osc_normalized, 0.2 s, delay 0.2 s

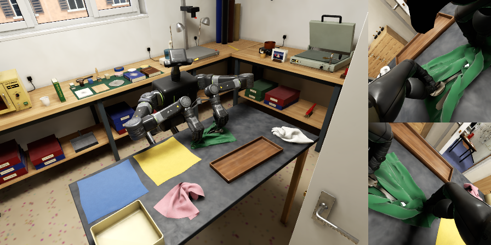R 437 -122 47, 0 0 -100, 100 0 0, 0, tips 14 45 125, 22 51 126, 4 47 125, -13 47 122, -28 49 109. L 434 40 54, -1 1 -100, -98 19 1, 0, tips 15 -40 125, 21 -52 126, 4 -51 125, -13 -51 122, -28 -53 109. Base. Camera 1252 -754 823, -70 46 -54, 59 80 -8

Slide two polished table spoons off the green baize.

[0.000, 0.000, 0.000, 0.000, 0.000, 0.000, 1.00, 0.000, 0.000, 0.000, 0.000, 0.000, 0.000, 0.000, 0.000, 0.000, 0.000, 0.000, 0.000, 0.000, 0.000, 0.000, 0.002, -0.007, -0.012, 0.000, 0.000, 0.000, 1.00, -0.005, 0.023, 0.009, 0.002, -0.006, 0.003, 0.000, 0.000, 0.000, 0.000, 0.000, 0.000, 0.000, 0.000, 0.000, 0.000, 0.000, 0.000]
